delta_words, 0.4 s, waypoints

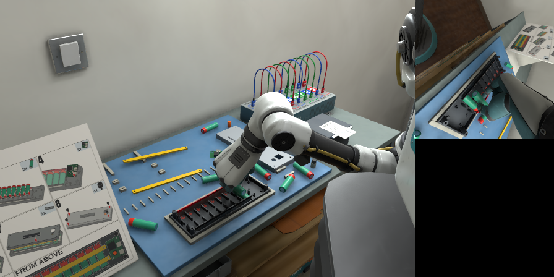R 58 532 670, -3 85 52, -73 34 -59, 6, tips 16 31 124, 16 60 126, 7 45 64, -10 42 57, -22 41 52. Base. Camera 595, -1 51 86, 100 1 0

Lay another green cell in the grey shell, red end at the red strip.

R left 2 near 1 tipaway 0 close 6t500505499i501495499m500499502r500499502l500500501 B500500500
